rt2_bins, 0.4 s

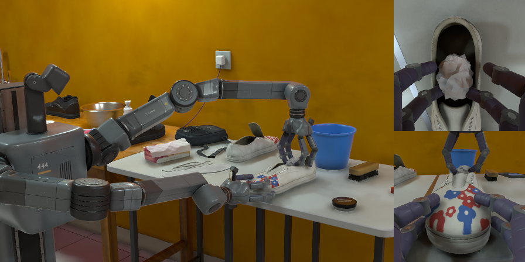R 483 613 886, 7 100 -6, 100 -7 2, 52, tips 22 -39 175, 22 32 175, -22 60 176, -22 -65 176. L 518 822 931, -1 4 -100, 98 -19 -1, 71, tips 22 46 176, 22 -45 175, -22 -34 176, -22 20 172. Camera 1540 -952 1545, -63 74 -23, 76 65 -2

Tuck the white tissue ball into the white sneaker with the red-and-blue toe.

0 128 128 128 128 128 128 194 128 128 128 128 128 128 128 128 128 128 128 128 128 128 128 128 128 128 171 128 117 128 128 163 128 128 172 134 128 78 134
